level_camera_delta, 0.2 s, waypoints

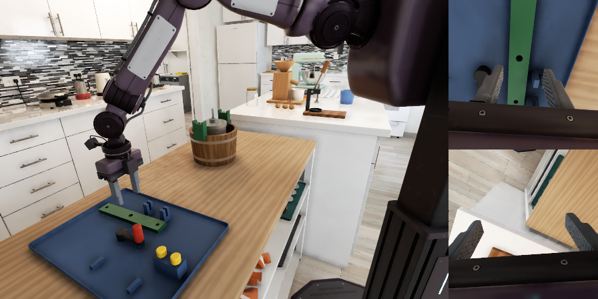R 476 6 907, 0 100 0, -100 0 -6, 110. L -283 356 554, 0 100 0, 43 0 90, 52. Base. Camera 440, -1 38 92, 100 3 0

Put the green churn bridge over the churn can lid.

R500500500500500500500 L497507494500500501500 B500500500
